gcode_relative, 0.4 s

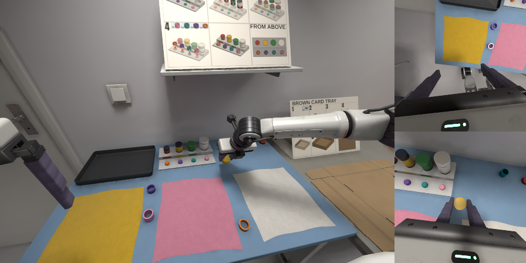R 527 -354 57, 48 -13 -87, -26 -96 0, 39. L 398 189 240, 0 0 -100, 0 -100 0, 128. Base. Head -25 32. Camera 151 -38 491, 77 -36 -53, -42 -91 0

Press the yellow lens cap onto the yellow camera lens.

T1 G91 G1 X44.3 Y58.2 Z11.8 A0.0 B0.0 C0.0 S0.2
